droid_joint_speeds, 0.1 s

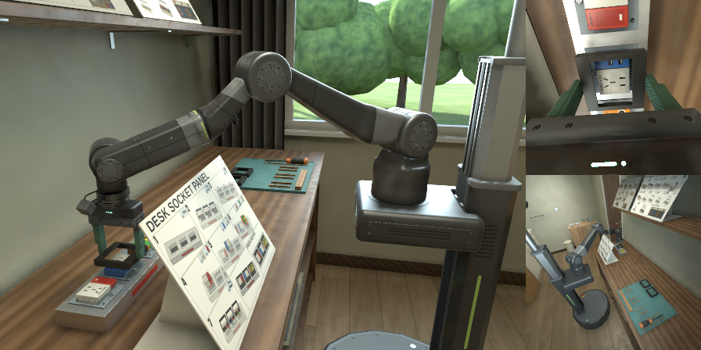R joints -34 75 33 0 71 124, 702 355 89, 0 0 -100, 100 0 0, 85. Torso joints 520. Base. Camera 215 1068 541, 20 -93 -32, -98 -21 0

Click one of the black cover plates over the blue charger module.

[0.00, 0.00, 0.00, 0.00, 0.00, 0.00, 0.32, 0.000, 0.000, 0.000, 0.00]
